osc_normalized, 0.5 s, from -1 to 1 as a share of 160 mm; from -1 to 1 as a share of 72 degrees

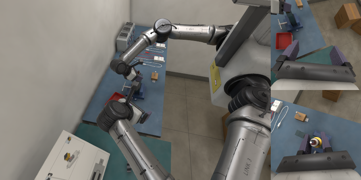R 483 6 169, -60 -44 -67, -59 81 0, 31. L 412 295 280, -31 -68 -67, -91 41 0, 94. Base. Camera 361 558 735, 16 -61 -78, -96 -29 3

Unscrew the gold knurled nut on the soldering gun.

[0.024, -0.012, 0.001, 0.001, -0.002, 0.782, 1.00, 0.000, 0.000, 0.000, 0.000, 0.000, 0.000, -1.00, 0.000, 0.000, 0.000]
